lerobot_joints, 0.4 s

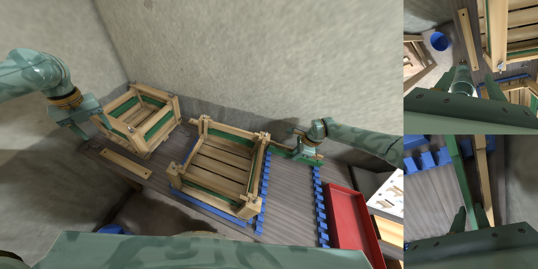R joints 73 51 -101 62 -108 69 -77, 497 -443 840, 0 1 -100, 94 -34 0, 23. L joints 93 74 -87 111 127 -112 -65, 409 382 1082, 0 0 -100, 66 -75 0, 66. Torso joints 400. Base. Camera 122 4 1432, 64 3 -77, 5 -100 0
{"right_j1.pos": 72.8, "right_j2.pos": 51.4, "right_j3.pos": -101.0, "right_j4.pos": 62.3, "right_j5.pos": -108.0, "right_j6.pos": 69.1, "right_j7.pos": -77.0, "right_grip.pos": 21, "left_j1.pos": 93.0, "left_j2.pos": 73.8, "left_j3.pos": -86.7, "left_j4.pos": 111.4, "left_j5.pos": 127.0, "left_j6.pos": -112.4, "left_j7.pos": -64.6, "left_grip.pos": 60, "t1.pos": 400.4, "forward.pos": 0.0, "left.pos": 0.0, "turn_left.pos": 0.0}

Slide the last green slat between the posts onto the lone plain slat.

{"right_j1.pos": 71.9, "right_j2.pos": 50.7, "right_j3.pos": -100.8, "right_j4.pos": 61.0, "right_j5.pos": -107.6, "right_j6.pos": 68.2, "right_j7.pos": -77.2, "right_grip.pos": 21, "left_j1.pos": 93.0, "left_j2.pos": 73.8, "left_j3.pos": -86.7, "left_j4.pos": 111.4, "left_j5.pos": 127.0, "left_j6.pos": -112.4, "left_j7.pos": -64.6, "left_grip.pos": 60, "t1.pos": 400.5, "forward.pos": -0.1, "left.pos": -0.1, "turn_left.pos": 0.0}
